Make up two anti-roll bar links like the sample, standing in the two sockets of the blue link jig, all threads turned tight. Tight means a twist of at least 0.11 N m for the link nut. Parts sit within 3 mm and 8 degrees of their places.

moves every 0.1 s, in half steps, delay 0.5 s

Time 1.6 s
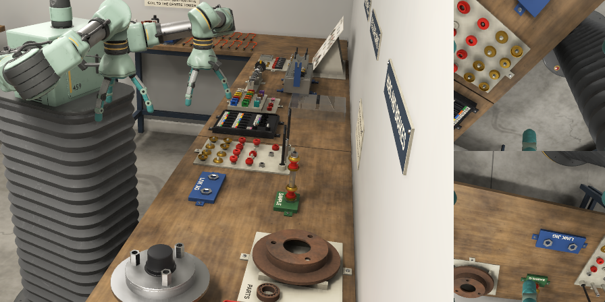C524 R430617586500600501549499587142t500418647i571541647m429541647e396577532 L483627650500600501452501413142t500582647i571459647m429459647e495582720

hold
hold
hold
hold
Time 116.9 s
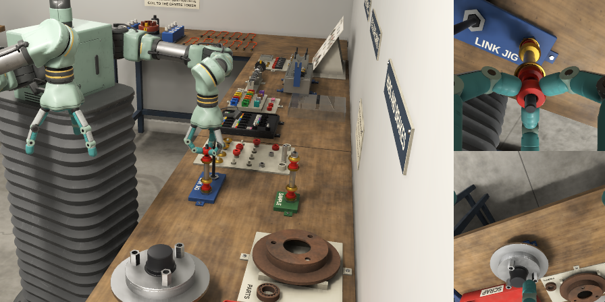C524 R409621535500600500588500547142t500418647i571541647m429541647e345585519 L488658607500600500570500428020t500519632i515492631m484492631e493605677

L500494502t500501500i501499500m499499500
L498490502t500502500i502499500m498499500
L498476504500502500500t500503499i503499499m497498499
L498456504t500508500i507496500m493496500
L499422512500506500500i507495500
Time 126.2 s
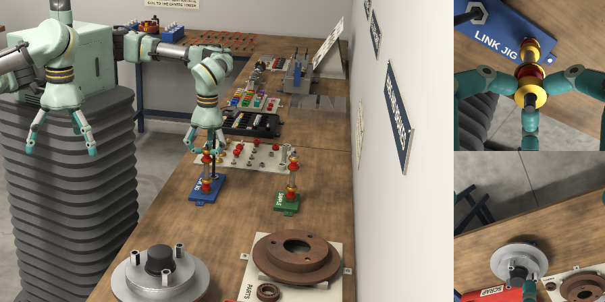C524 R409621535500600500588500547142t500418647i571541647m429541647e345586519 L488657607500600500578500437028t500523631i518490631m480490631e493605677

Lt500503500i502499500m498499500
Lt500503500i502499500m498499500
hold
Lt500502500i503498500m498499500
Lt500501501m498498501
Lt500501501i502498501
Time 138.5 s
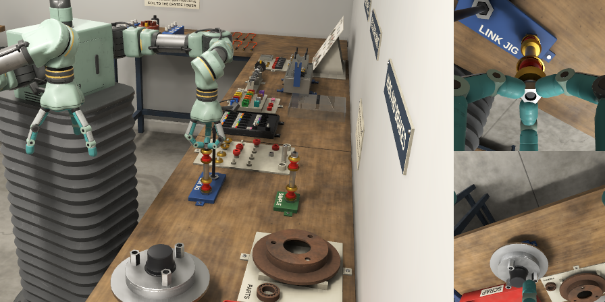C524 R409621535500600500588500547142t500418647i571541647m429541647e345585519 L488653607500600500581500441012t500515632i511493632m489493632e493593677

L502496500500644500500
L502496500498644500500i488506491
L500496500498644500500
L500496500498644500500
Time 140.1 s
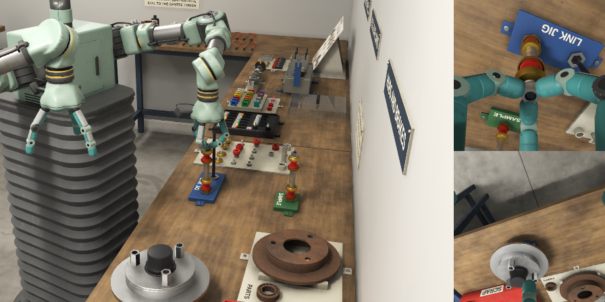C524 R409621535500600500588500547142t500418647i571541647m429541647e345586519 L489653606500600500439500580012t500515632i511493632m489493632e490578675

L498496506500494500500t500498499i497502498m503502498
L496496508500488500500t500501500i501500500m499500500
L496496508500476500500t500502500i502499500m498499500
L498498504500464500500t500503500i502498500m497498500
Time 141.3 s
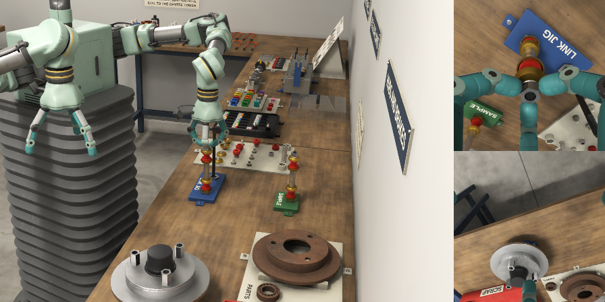C524 R409621535500600500588500547142t500418647i571541647m429541647e345586519 L489653607500600500413500550020t500519632i514491632m485491632e491580676

L500498504500354500500
L498498504500354500500
L498496504500354500500e504528498
L496496504500354500500
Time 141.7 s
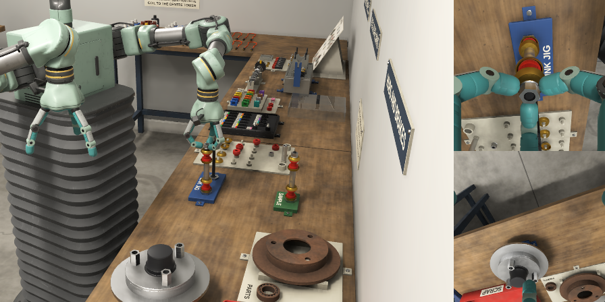C524 R409621535500600500588500547142t500418647i571541647m429541647e345586519 L488653607500600500405500469022t500519632i516490632m484491632e491582676

L498498504500354500500
L498498502500354500500
L498498502500354500500
L498498502500354500500
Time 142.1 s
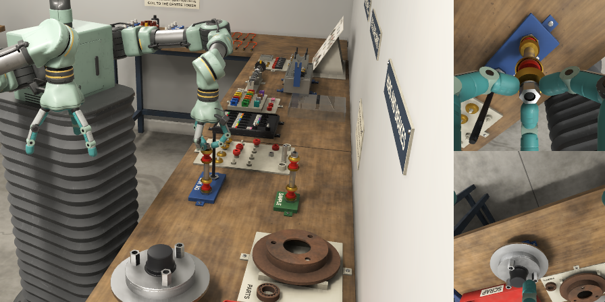C524 R409621535500600500588500547142t500418647i571541647m429541647e345586519 L489653607500600500464500407022t500519632i516490632m483491632e492585677

L498498502500354500500
L498498502500354500500
Re506500500 L498498502500354500500e500536492
L498498504500354500500
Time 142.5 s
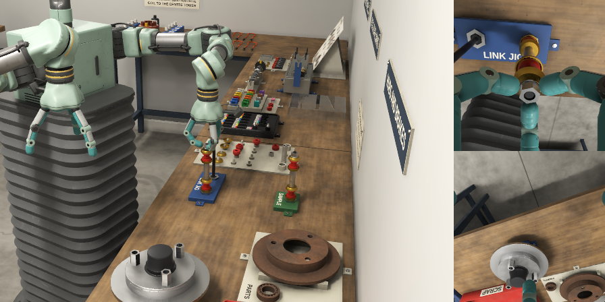C524 R409621535500600500588500547142t500418647i571541647m429541647e345585519 L488653607500600500549500413022t500519632i516490632m483491632e493590677

L498498502500354500500
L500496502500354500500
L500498502500354500500
L500498502500362500500
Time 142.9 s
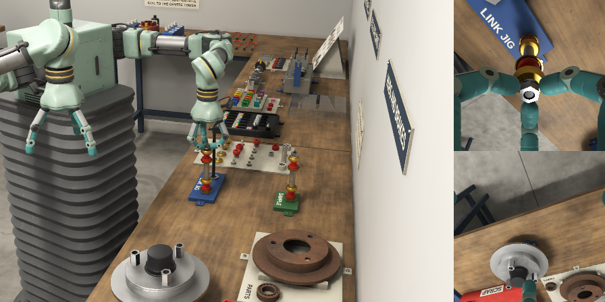C524 R409621535500600500588500547142t500418647i571541647m429541647e345585519 L488653607500600500598500482022t500519632i516490632m483491632e493594677

L500498504500402500500
hold
hold
hold
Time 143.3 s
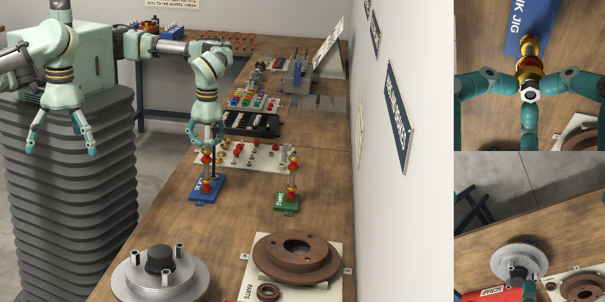C524 R409621535500600500588500547142t500418647i571541647m429541647e345585519 L488653606500600500577500564022t500519632i516490632m483491632e493600677

hold
hold
hold
L498498504
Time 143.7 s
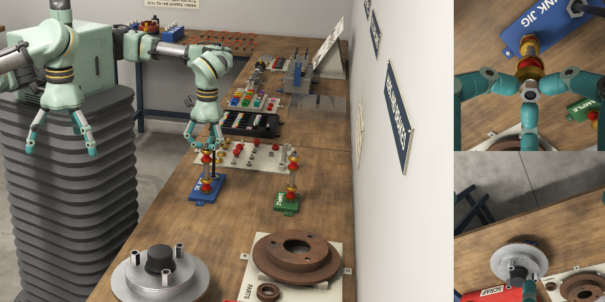C524 R409621535500600500588500547142t500418647i571541647m429541647e345585519 L488653606500600500533500595022t500519632i516490632m483491632e493604676

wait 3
L500498504500506500500t500496500i497502500m503502500
L500498504500516500500i496503500m504502500
L500498504500526500500t500496500
L498498502500536500500t500496500i496503500m504502500
L498498502500556500500t500501500i499500500m501500500e500492500
L498498502500582500500t500499498i496502497m504502497
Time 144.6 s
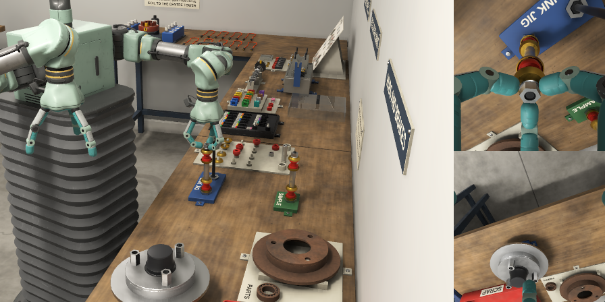C524 R409621535500600500588500547142t500418647i571541647m429541647e345585519 L488653607500600500533500594022t500519632i516490632m483491632e493604676

L498498504500610500500t500496497i494504495m507504495
L500496504500630500500t500494496i493505494m508504494
L500496504498642500500i493505495
L498496504498646500500
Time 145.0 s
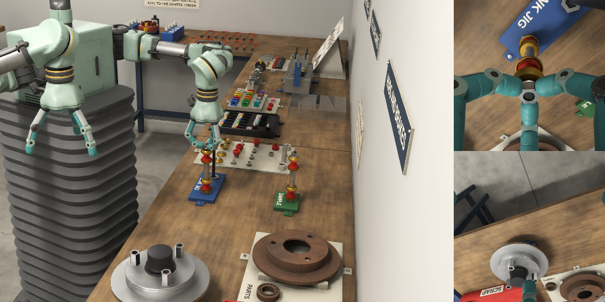C524 R409621535500600500588500547142t500418647i571541647m429541647e345585519 L488653607500600500548500588015t500515633i513492633m486492633e493603676

L498496504500646500500
L498496504500646500500e498476496
L500496504500646500500
L500496504500646500500
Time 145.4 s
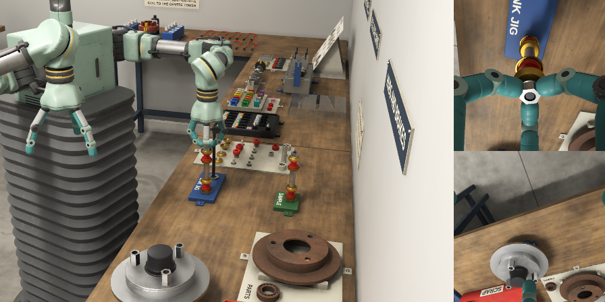C524 R410621535500600500588500547142t500418647i571541647m429541647e345586520 L488653607500600500592500540015t500516632i512492632m486493632e493600677

L500496504500648500500
L498496504500648500500
L500496502498648500500
L500496502498646500500
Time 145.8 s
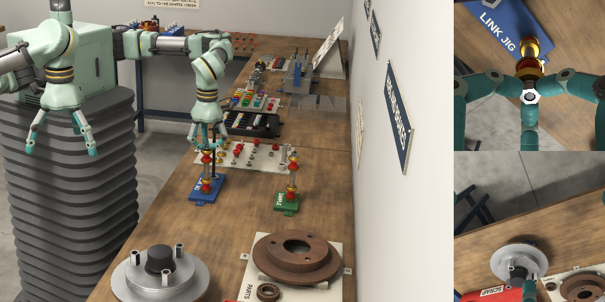C524 R409621535500600500588500547142t500418647i571541647m429541647e345586520 L488653607500600500589500455015t500516632i512492632m487492632e493594677

L500496504498646500500
L500496504500646500500
L500496504500646500500e496490496
L500496502500646500500
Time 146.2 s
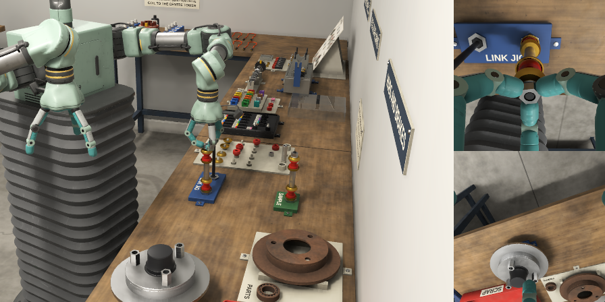C524 R409621535500600500588500547142t500418647i571541647m429541647e345585519 L488653607500600501521501402015t500516632i512492632m487492632e493589677

L498496502500646500500
L498496502500646500500i494506495m507505495
L498496502498648500500
L500496502498648500500
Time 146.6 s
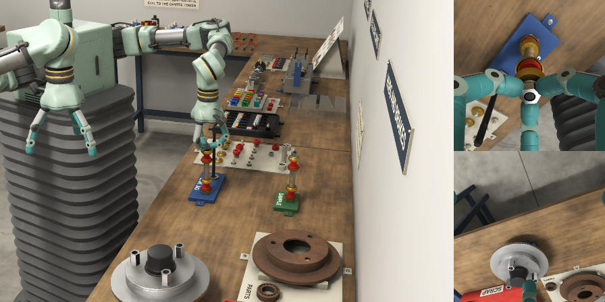C524 R409621535500600500588500547142t500418647i571541647m429541647e345585519 L489653607500600500438500421015t500516632i512492632m487492632e492585677

L500496502498648500500
L498496504500638500500
L498496504500596500500
L498496504500550500500
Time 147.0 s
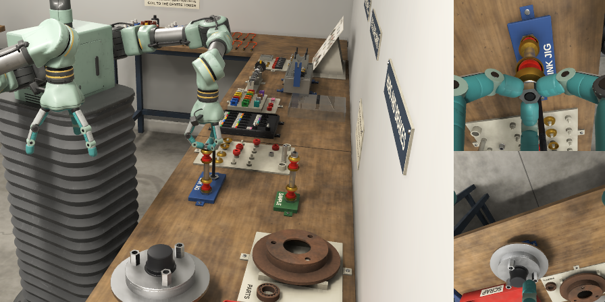C524 R409621535500600500588500547142t500418647i571541647m429541647e345585519 L489653607500600501400500497015t500516632i513493632m487493632e491582676

hold
hold
hold
L498496502500494500500t500495497i495504496m505504496
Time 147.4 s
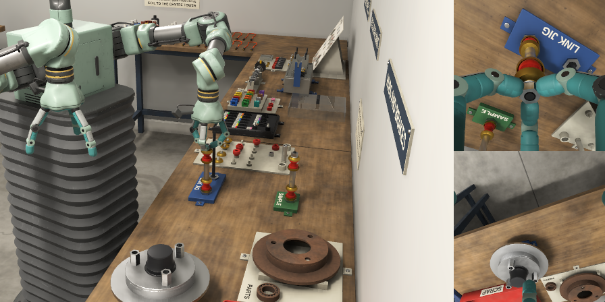C524 R409621535500600500588500547142t500418647i571541647m429541647e345585519 L489653607500600500433500574015t500516632i513493632m487493632e491580676

L498496502500488500500t500498499i498502499m502501499
L498496502500476500500t500501500i501500500m499500500
L500496504500464500500t500502500i502499500m498499500
L500496504500440500500t500504500i503498500m497498500
L500498504500416500500t500503500
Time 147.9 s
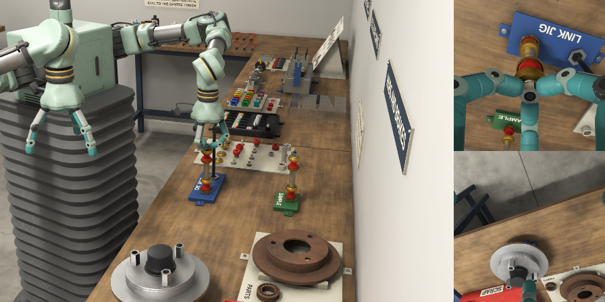C524 R409621535500600500588500547142t500418647i571541647m429541647e345585519 L489653607500600500443500582015t500516632i513493632m487493632e490579676

L498498504500388500500t500501500i502498500
L498498504500370500500
L500498504500358500500
L500498504500354500500e506526502
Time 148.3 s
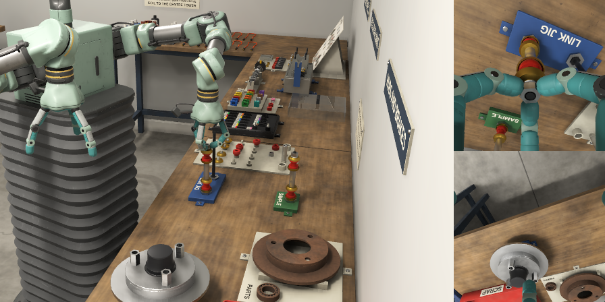C524 R409621535500600500588500547142t500418647i571541647m429541647e345585519 L489653607500600500436500577016t500517633i513493633m486492633e490579676

L498498506500354500500
L498498504500354500500
L498498504500354500500
L498498504500354500500
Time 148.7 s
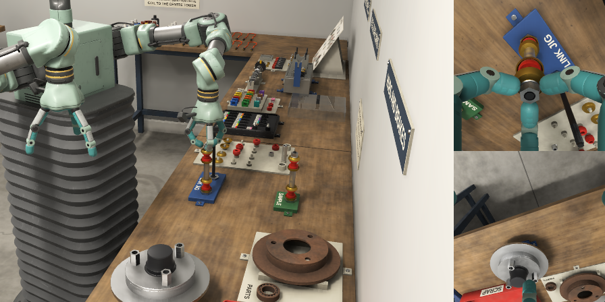C524 R409621535500600500588500547142t500418647i571541647m429541647e345585519 L489653607500600500403499524022t500519633i516491633m484491633e491580676

L498496504500354500500
L498498504500354500500
L498498502500354500500
L498498502500354500500e502528496
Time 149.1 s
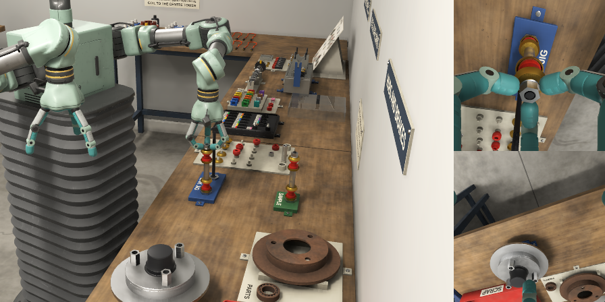C524 R409621535500600500588500547142t500418647i571541647m429541647e345585519 L489653607500600500419500441022t500519633i516490633m484491633e492584677

L498496502500354500500
L498498504500354500500
L498498504500354500500
L498498502500354500500e500534494
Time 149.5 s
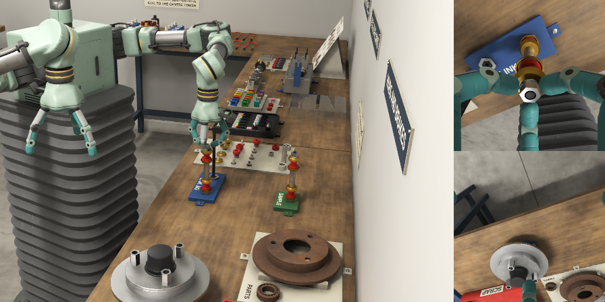C524 R409621535500600500588500547142t500418647i571541647m429541647e345585519 L488653607500600500494500400022t500519633i516490633m484491633e492587678

L498498502500354500500
L498498502500354500500
L500498502500354500500
L500496502500354500500
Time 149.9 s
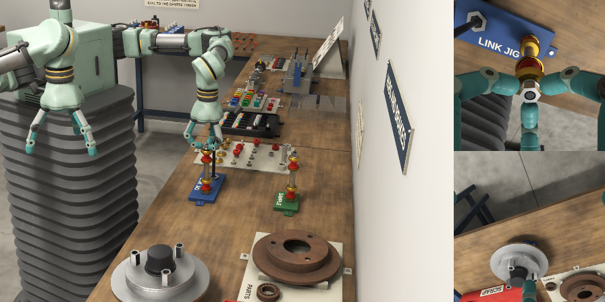C524 R409621535500600500588500547142t500418647i571541647m429541647e345585519 L488653607500600500573500432022t500519633i516490633m484491633e493592678

L500498502500354502500
L498498502500362502500e496538494
L498498504500402500500
hold
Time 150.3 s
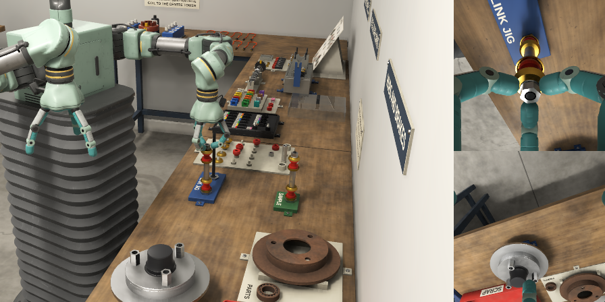C524 R409621535500600500588500547142t500418647i571541647m429541647e345585519 L488653607500600500599500513022t500519633i516490633m484491633e493597677

L500498504
hold
L500498502
L500498502500498500500t500495500i497502500m504502500
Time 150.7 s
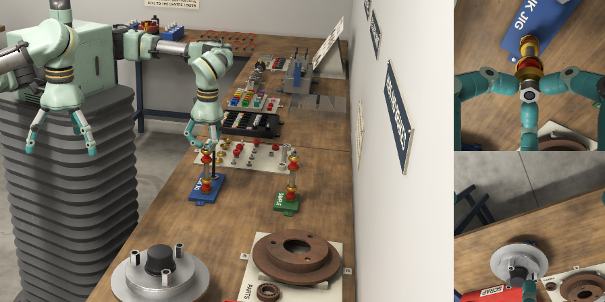C524 R409621535500600500588500547142t500418647i571541647m429541647e345585519 L488653607500600500554500584022t500519633i516490633m484491633e493603677

L500496502500492500500i496503500
L500496504500486500500t500495500i496503500m504502500
L498496504500498500500t500496500i496503500m504503500
L498498504500518500500t500500499i498501499m502501499
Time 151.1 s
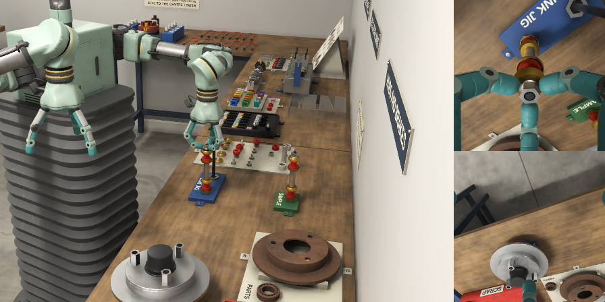C524 R409621535500600500588500547142t500418647i571541647m429541647e345585519 L488653607500600500534500594022t500519633i516490633m484491633e493604676

L498498504498550500500t500497497i495503496m505503496
L498500504498576500500t500495495i492505493m508504493
L498498504500604500500t500496497i494503495m506503495
L498498502500624500500
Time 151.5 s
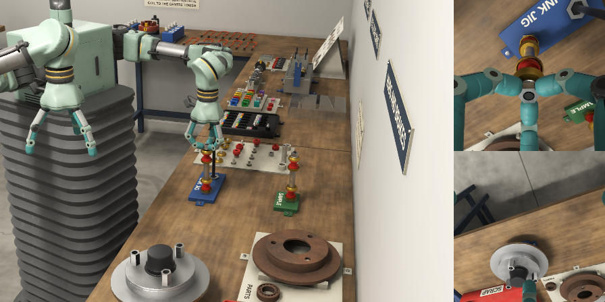C524 R409621535500600500588500547142t500418647i571541647m429541647e345585519 L489653607500600500530500596015t500515633i514492633m487492633e493604676

L500496502500636500500i495504496m507502496
L498496504500638500500i494504496
L500496504500638500500t500495497i493505495m509503495e498476498
L498496504500638500500i492505494m509504494
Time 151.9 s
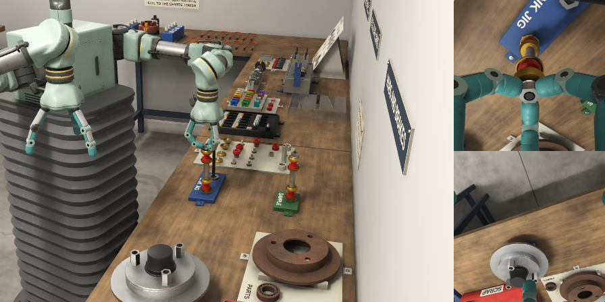C524 R409621535500600500588500547142t500418647i571541647m429541647e345585519 L488653607500600500557500582015t500515632i513492633m486493633e493603677

L500498504498640500500
L498496504498640500500
L500496504498640500500
L500496504500638500500
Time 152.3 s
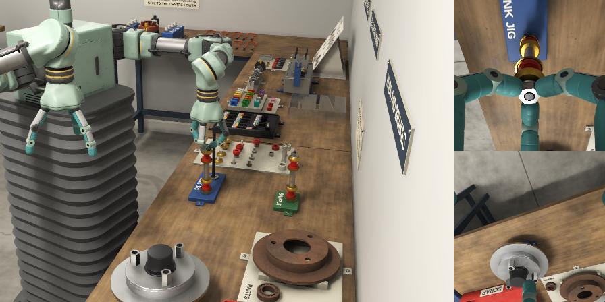C524 R409621535500600500588500547142t500418647i571541647m429541647e345585519 L488653607500600500599500516015t500515632i513492633m486493633e493597677

L500496504500638498500
L500496504500638498500
L500496502498640500500
L500496502500640500500
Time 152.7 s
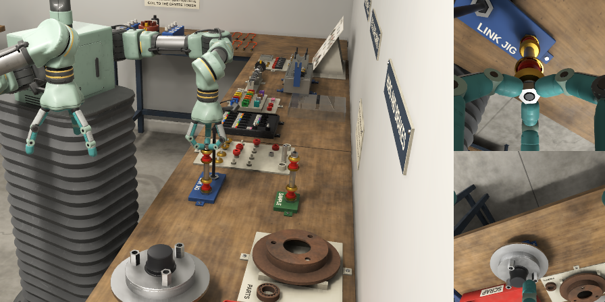C524 R409621535500600500588500547142t500418647i571541647m429541647e345586520 L488653607500600500578500437015t500515632i513492633m486493633e493593678

L500498502500638500500
L500496502500638500500
L500496504500638500500
L500496504498640500500i493506494m510503494
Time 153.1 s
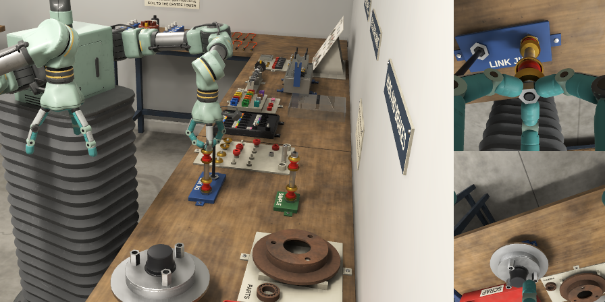C524 R409621535500600500588500547142t500418647i571541647m429541647e345586520 L489653607500600500516500401015t500515632i513492633m486493633e492588677

L498496502498640500500
L498498502500640500500
L498496502500638500500
L498496502500638500500
